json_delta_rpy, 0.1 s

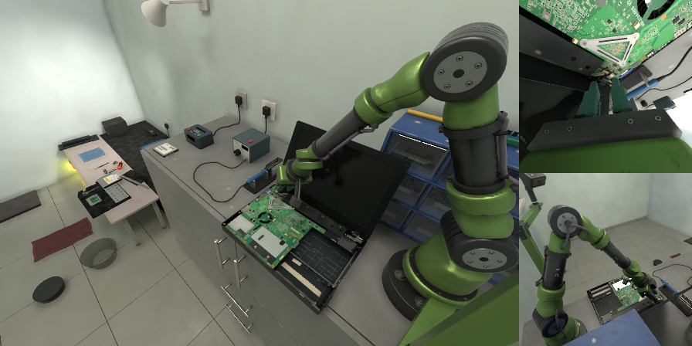R 430 54 57, 49 -15 -86, 48 87 12, 24. Camera 48 448 557, 62 -47 -63, -61 -79 0

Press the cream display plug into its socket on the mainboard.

{"arm": {"position": {"x": -0.2, "y": -1.6, "z": -2.9}, "rotation": {"roll": 0.0, "pitch": 0.0, "yaw": 0.3}, "grip": 0.23}}
